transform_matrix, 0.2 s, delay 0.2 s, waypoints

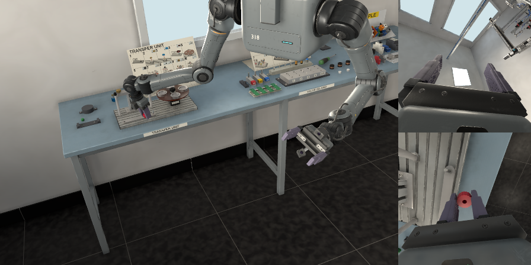R 181 -691 886, -26 -2 -97, 11 99 -5, 30. L 423 290 1199, 96 -6 28, 18 90 -40, 94. Base. Camera 1270 688 1871, -61 -57 -55, -64 77 -9
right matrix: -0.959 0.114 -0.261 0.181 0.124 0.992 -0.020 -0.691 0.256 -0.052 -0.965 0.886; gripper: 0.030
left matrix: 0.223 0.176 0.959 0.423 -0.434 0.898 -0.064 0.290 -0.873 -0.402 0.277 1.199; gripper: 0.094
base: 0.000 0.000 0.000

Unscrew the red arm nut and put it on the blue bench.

right matrix: -0.905 0.390 -0.172 0.189 0.396 0.918 0.000 -0.687 0.158 -0.068 -0.985 0.883; gripper: 0.000
left matrix: 0.223 0.176 0.959 0.423 -0.435 0.898 -0.064 0.290 -0.873 -0.402 0.277 1.198
